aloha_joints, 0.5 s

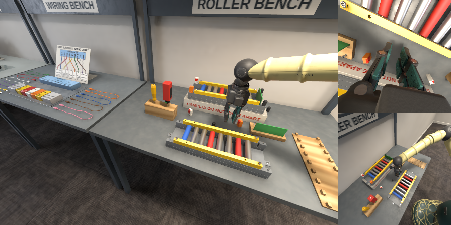R joints 127 36 55 106 117 73 57, 714 -136 117, -1 0 -100, 1 100 0, 22. Torso joints 529. Base. Camera 134 21 541, 77 20 -61, 25 -97 0
[2.222, 0.627, 0.952, 1.842, 2.047, 1.276, 0.986, 0.20, 0.529, 0.000, 0.000, 0.000]

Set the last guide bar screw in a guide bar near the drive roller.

[2.270, 0.626, 0.840, 1.772, 2.093, 1.247, 1.461, 0.20, 0.529, 0.000, 0.000, 0.000]
